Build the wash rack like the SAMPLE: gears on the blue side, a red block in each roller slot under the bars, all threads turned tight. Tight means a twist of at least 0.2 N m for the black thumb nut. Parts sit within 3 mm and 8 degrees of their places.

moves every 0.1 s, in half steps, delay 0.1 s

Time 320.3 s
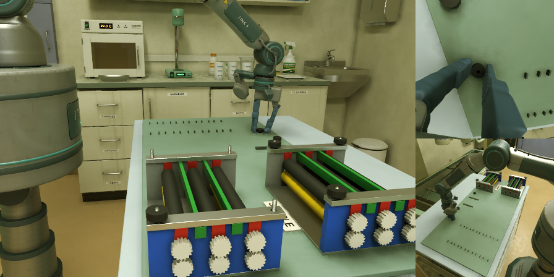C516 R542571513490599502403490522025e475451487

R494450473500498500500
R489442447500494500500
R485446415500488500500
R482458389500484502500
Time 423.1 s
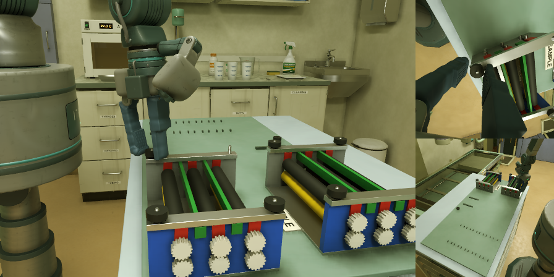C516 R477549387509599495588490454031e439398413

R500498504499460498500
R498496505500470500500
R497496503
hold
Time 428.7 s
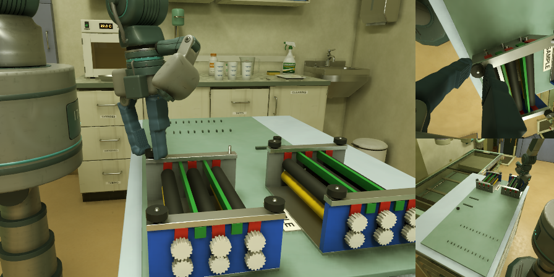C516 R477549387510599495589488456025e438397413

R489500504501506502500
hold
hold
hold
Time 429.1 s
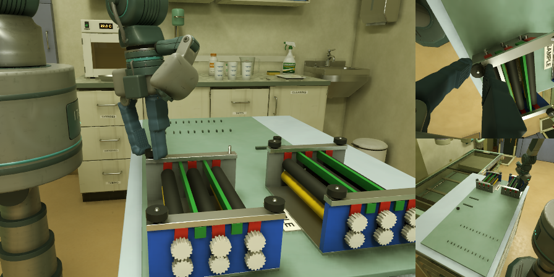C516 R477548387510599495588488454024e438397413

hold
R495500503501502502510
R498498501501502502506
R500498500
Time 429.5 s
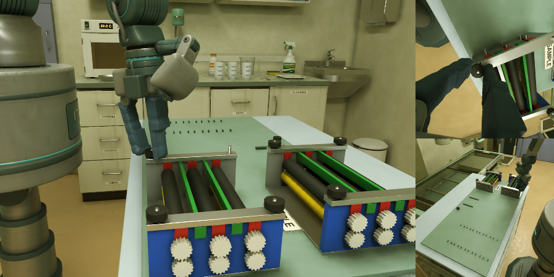C516 R477548387510599495588489453025e438397413

hold
hold
hold
hold
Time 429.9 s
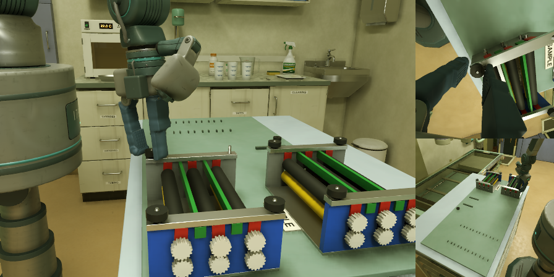C516 R477549387509599495588489453031e438398413

hold
R499498503500478500500
R501498506500460500500
R500498504500470500500
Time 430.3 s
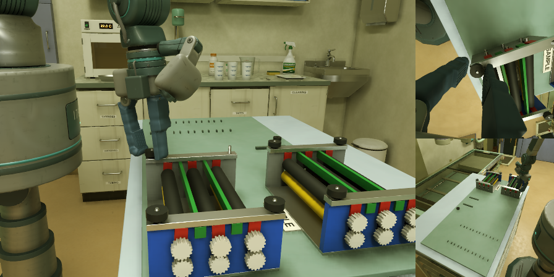C516 R478549387510599497594490466031e439398413

R497496503
hold
R496498501499500498469
R498498501
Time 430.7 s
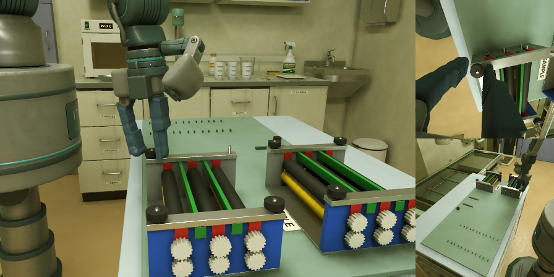C516 R478549387510599497595490471031e438398413

hold
hold
hold
hold
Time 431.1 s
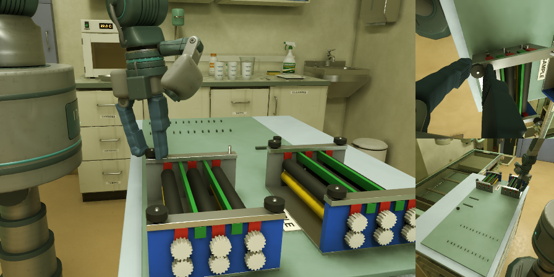C516 R477549387510599497595489471025e438398413

R494498502
R489498504500502500500
R489498504500508500500
R488498502500514500500
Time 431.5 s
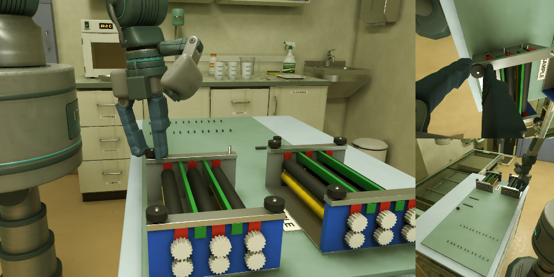C516 R477549387511599497595489471025e438397413

R488498503501520502500
R488498503501522502500
R488498503500516500500
R488498504500510500500
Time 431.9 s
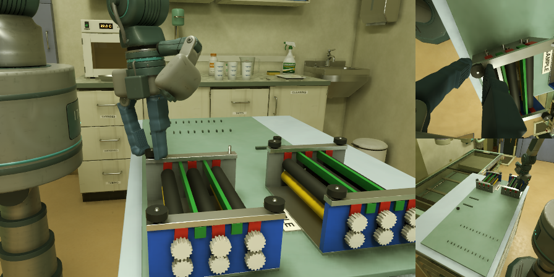C516 R477549387510599495591489459025e438397413

R489498504501508502500
R490500506503506501500
R489500504503506501500
R489500504501506502500
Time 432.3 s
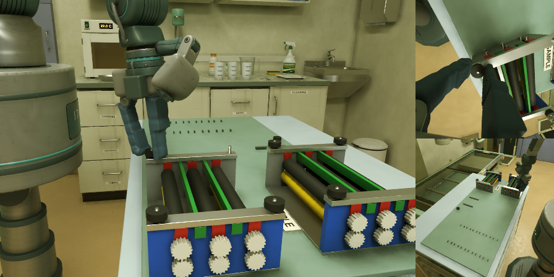C516 R477549387510599495589489455025e438397413

hold
hold
hold
hold
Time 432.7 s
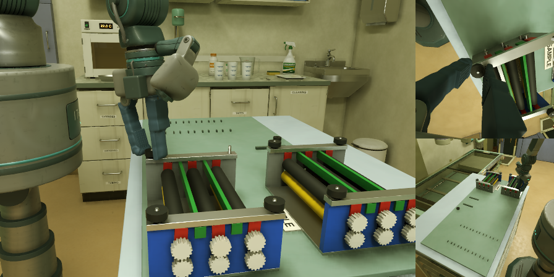C516 R477549387510599495588489454025e438397413

R495498503501502502510
R498498501501502502506
R500498500
hold
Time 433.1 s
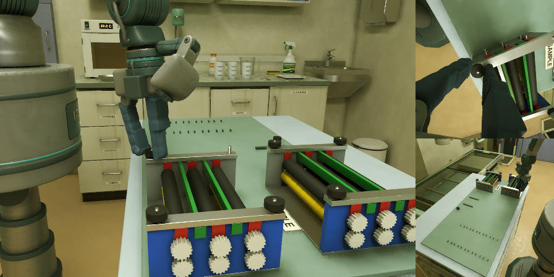C516 R477549387509599495588489453031e438397413

hold
hold
hold
hold
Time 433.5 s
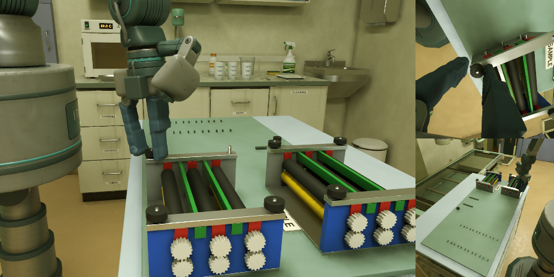C516 R477549387509599495588490453031e439398413

R499496503499480498500
R500496504499462498500
R498496505500470500500
R497498503
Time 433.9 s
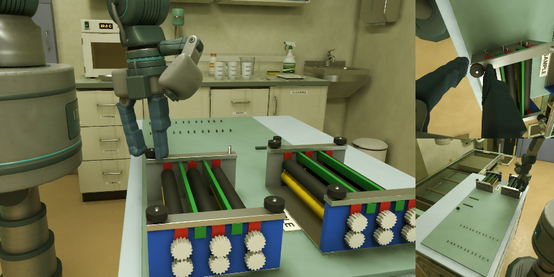C516 R478549387510599497595489469031e438398413

hold
R498498501500500500469
hold
hold
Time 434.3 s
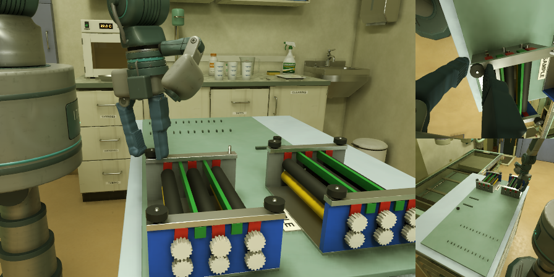C516 R477549387510599497595490470026e438398413

hold
hold
hold
R494498502
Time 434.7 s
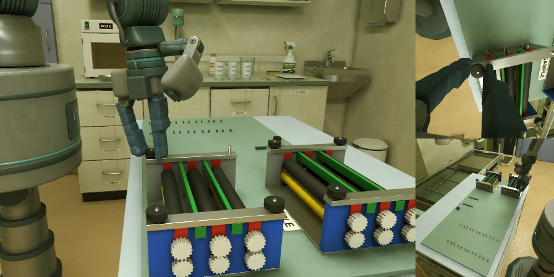C516 R477549387510599497595490470025e438398413

R491498504
R489498504500506500500
R489498504500512500500
R488498503500520500500
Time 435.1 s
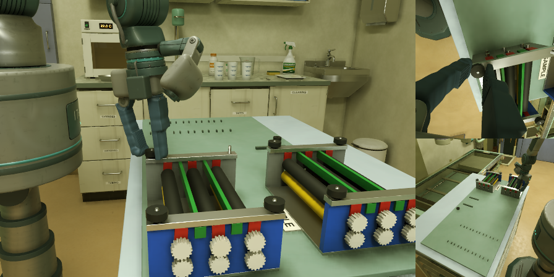C516 R477549387510599496594489469025e438397413

R488498503500522500500
R488498503500518500500
R488498504501512502500
R489498506501508502500
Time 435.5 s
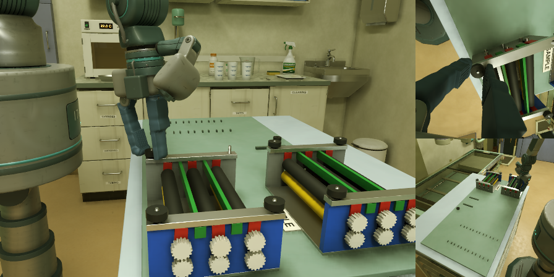C516 R477549387510599495590489457025e438397413

R490498506501506502500
R489498504502506499500
R489498504502506499500
R489498505501504502500
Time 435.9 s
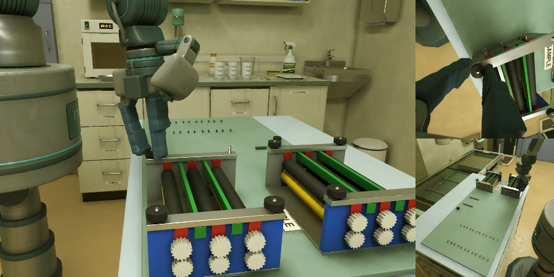C516 R477549387510599495588488454025e438397413

hold
hold
hold
hold
R495498503501500502510
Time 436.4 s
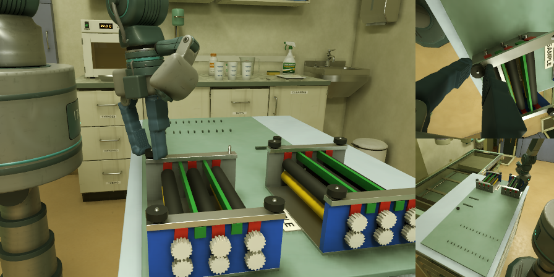C516 R477549387510599495587489453025e438397414

R500498500501500502506
hold
hold
hold
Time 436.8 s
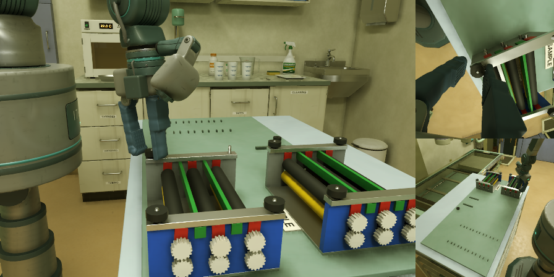C516 R477549387509599495588489453031e438398413

hold
hold
hold
R499496503500480500500
R500496504500462500500
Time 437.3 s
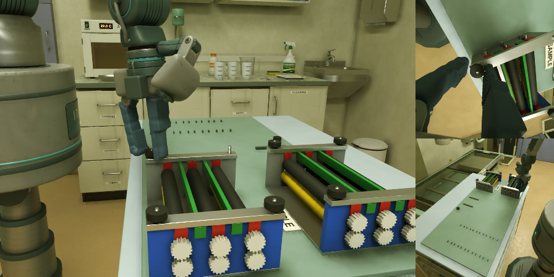C516 R477549387509599495588490453031e439398413

R500496504499470498500
R497498503
hold
R496498501500500500469
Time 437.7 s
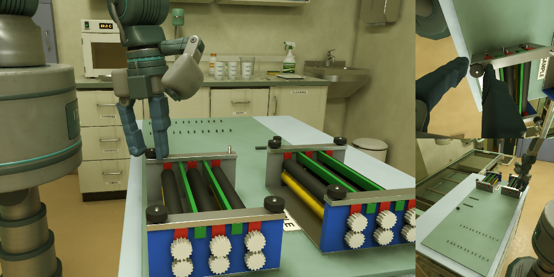C516 R478549387510599497595489470031e438397413

hold
hold
hold
hold
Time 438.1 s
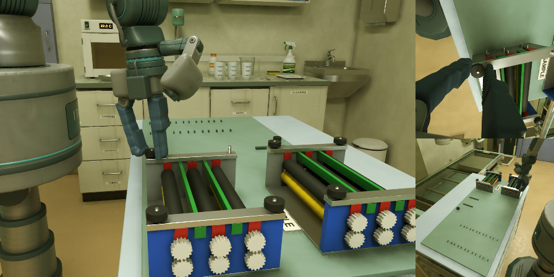C516 R477549387510599497595489470025e438398413

hold
R494498502
R491498504500502500500
R489498504500508500500
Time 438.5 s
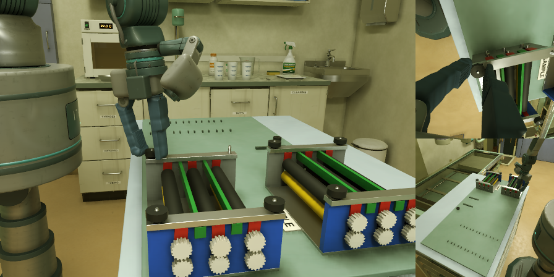C516 R477549387510599497595489470025e438397413

R489498504500514500500
R488498503501520502500
R488498503501522502500
R488498503500516500500
